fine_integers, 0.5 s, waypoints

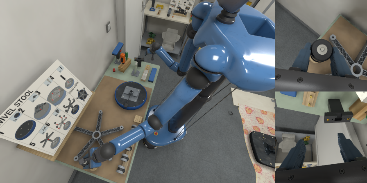R 367 -428 263, 23 -52 -82, 91 41 0, 72. L 562 648 267, 57 28 -77, 44 -90 0, 44. Base. Camera 310 678 1129, 7 -57 -82, -97 -22 7
36711,-42849,26272,14112,21804,-4480,7201,56163,64809,26706,-27512,-6363,-9891,4415,0,0,0

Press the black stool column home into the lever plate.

36591,-42974,26278,14119,21801,-4454,7201,55083,56756,33121,-28530,-3566,-10375,3418,3,-4,-1
